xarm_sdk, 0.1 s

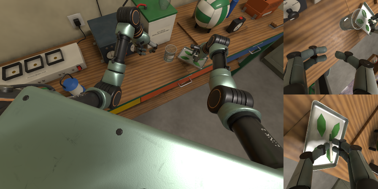R 760 -127 43, 47 18 -86, 87 5 49, 4, tips 0 -11 146, 12 11 147, -12 10 147. L 591 147 139, 22 -31 -92, 11 -93 34, 18, tips 0 18 129, 12 -17 131, -12 -17 131. Camera 112 20 660, 39 13 -91, 32 -95 0
right.set_servo_cartesian([760.4, -127.3, 42.6, 150.6, -7.6, 97.3])
right.set_gripper_position(28)
right.move_thumb(0.0, -10.6, 145.5)
right.move_index(11.5, 10.8, 146.7)
right.move_middle(-11.5, 10.3, 146.6)
left.set_servo_cartesian([590.8, 146.5, 139.2, 159.8, -10.2, 10.2])
left.set_gripper_position(121)
left.move_thumb(0.0, 18.4, 129.5)
left.move_index(11.5, -16.7, 130.8)
left.move_middle(-11.5, -16.7, 130.7)

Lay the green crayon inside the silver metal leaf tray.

right.set_servo_cartesian([761.3, -127.5, 40.0, 150.7, -7.6, 96.8])
right.set_gripper_position(0)
right.move_thumb(0.0, -6.1, 143.7)
right.move_index(11.5, 6.9, 145.4)
right.move_middle(-11.5, 6.9, 145.4)
left.set_servo_cartesian([591.0, 146.6, 139.2, 159.8, -10.2, 10.2])
left.set_gripper_position(124)
left.move_thumb(0.0, 19.0, 129.5)
left.move_index(11.5, -16.9, 130.7)
left.move_middle(-11.5, -16.9, 130.6)
